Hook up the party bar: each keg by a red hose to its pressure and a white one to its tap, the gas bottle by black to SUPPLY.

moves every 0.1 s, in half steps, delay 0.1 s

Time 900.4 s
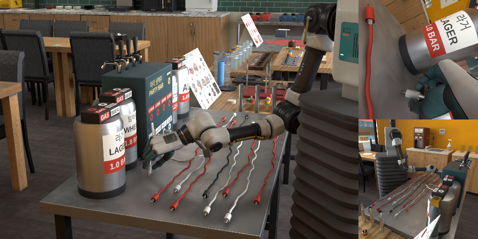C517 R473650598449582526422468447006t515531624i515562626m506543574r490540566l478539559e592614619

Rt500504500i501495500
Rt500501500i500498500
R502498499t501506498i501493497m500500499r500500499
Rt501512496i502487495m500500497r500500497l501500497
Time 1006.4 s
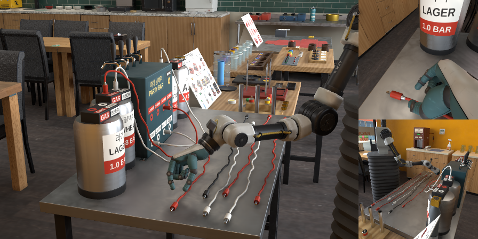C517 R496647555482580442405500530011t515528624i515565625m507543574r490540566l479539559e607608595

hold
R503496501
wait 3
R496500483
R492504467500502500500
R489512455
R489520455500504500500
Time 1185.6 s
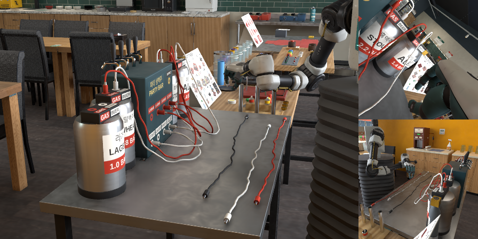C517 R556609708491581558437450560012t515528624i515566625m506543574r490540566l478539559e640597714

R597566522514486457500
R591570521511486456500
R587574521507484457500
R585578522504484456500
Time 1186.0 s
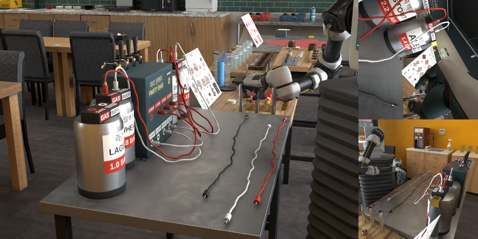C517 R577624713509574566418468548012t515528624i515566625m506543575r490540566l478539559e659591718

R576576519500482457500
R562572516498482461500
R538558510495484472500
R519540504496488483500
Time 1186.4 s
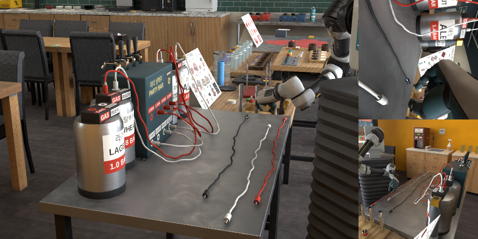C517 R593640718522569568407494536012t515528624i515566625m506543575r490540566l478539559e669585719

R506520498497494492500
hold
hold
hold
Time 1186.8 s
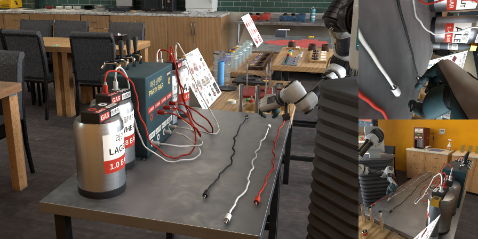C517 R594644718523570568405500532012t515528624i515566625m506543575r490540566l478539559e670585719

hold
hold
R498496497
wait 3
R502520499500496500500
R503540501500494500500
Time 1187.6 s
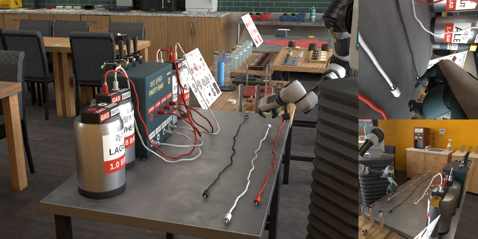C517 R594644718523570568405500532012t515528624i515566625m506543575r490540566l478539559e671585718

R501544502
R500538500500498500500
R499530498
R499520498
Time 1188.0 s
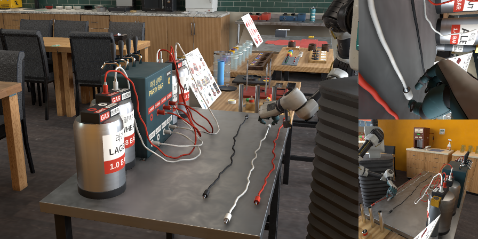C517 R595654719521569569404500529012t515528624i515566625m506543575r490540566l478539559e673589713

R501508497
R501500497
Rt501501500i500499500
Rt501506499i501494499m500500498r500500499l501501499
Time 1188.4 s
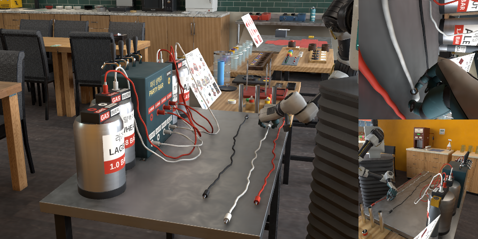C517 R595656719521570569404500529012t515528624i515566625m506543575r490540566l478539559e673589712

Rt501507498i501493498m500500497r500500497l501501497
Rt501507499m500500497
R499490498i500496499m500500497r500500497l501500497
R499482498i500497500m500500497r500500497l500500498
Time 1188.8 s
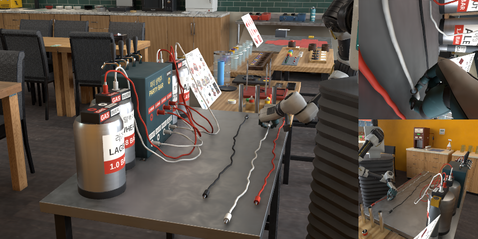C517 R595655719521570569404500529004t515533624i516561624m506544571r490540563l479540556e673589713

R499470498t500504499m500500497l500500498
R501466497i501496499m500500497r500500497l500500498
R499476496t500505499i501495499m500500497l500501498
R498490497m500500497r500501498
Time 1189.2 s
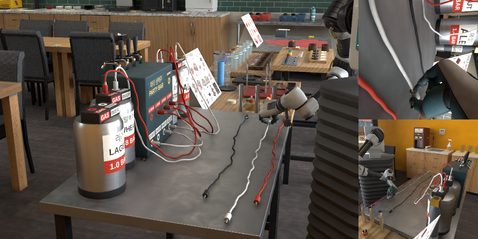C517 R595650719521570569404500529004t515534624i516561625m507544567r490540560l479540554e673586716

Rm500500497r500501498l500501498
Rt500506499i500495499m500501498
R501494497502500499500t500507498i500494498r500501499
R497478495504498499500i501493498m500501499r500501499l500501499
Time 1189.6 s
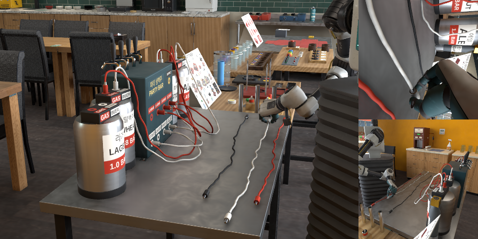C517 R595650719521569569404500529004t515534624i515561625m507544564r490541558l478541552e672586716

R492454491509496499500t500507498i501492498
R481426482518492495500m500500499r500501499
R472404476526490492500
R463392470529488493500t501509498i501492498r499501499
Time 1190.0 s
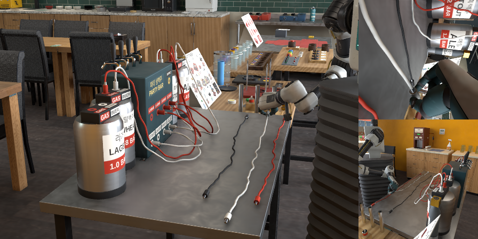C517 R591635717519560578403500524004t515534624i516560625m507545563r490542557l478542551e670588716

R459390467527488494500
R458390466524490496500t502511497i502490497
R454390464522490497500t501512496i502487496
R447394461518490498500t501514495i502485494
